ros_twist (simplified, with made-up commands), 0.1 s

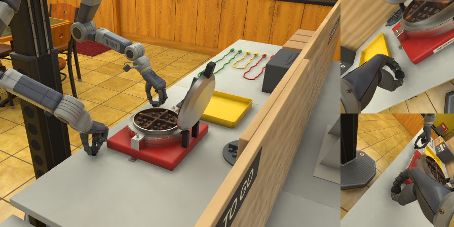R 361 -211 829, 0 0 -100, -13 99 0, 23, tips 15 27 124, 24 64 125, 7 67 126, -10 43 56, -22 42 51. L 361 204 834, 0 0 -100, -100 0 0, 23, tips 16 -29 124, 24 -68 126, 6 -66 125, -10 -43 56, -22 -41 51. Base. Camera 1046 -929 1484, -42 78 -47, 87 48 3

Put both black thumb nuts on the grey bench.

right_twist: {linear: {x: -0.002, y: 0.005, z: -0.011}, angular: {x: 0.00, y: 0.00, z: 0.00}}
right_gripper: {position: 0.009}
right_thumb: {thumb_x: -0.009, thumb_y: -0.080, thumb_z: 0.020}
right_index: {index_x: 0.010, index_y: 0.020, index_z: 0.000}
right_middle: {middle_x: 0.010, middle_y: 0.040, middle_z: 0.010}
right_ring: {ring_x: 0.000, ring_y: 0.000, ring_z: 0.000}
right_little: {little_x: 0.000, little_y: 0.000, little_z: 0.000}
left_twist: {linear: {x: 0.000, y: -0.005, z: -0.011}, angular: {x: 0.00, y: 0.00, z: 0.00}}
left_gripper: {position: 0.009}
left_thumb: {thumb_x: -0.010, thumb_y: 0.110, thumb_z: 0.030}
left_index: {index_x: 0.010, index_y: -0.070, index_z: 0.020}
left_middle: {middle_x: 0.000, middle_y: -0.050, middle_z: 0.010}
left_ring: {ring_x: 0.000, ring_y: 0.000, ring_z: 0.000}
left_little: {little_x: 0.000, little_y: 0.000, little_z: 0.000}
cmd_vel: {linear: {x: 0.000, y: 0.000}, angular: {z: 0.00}}
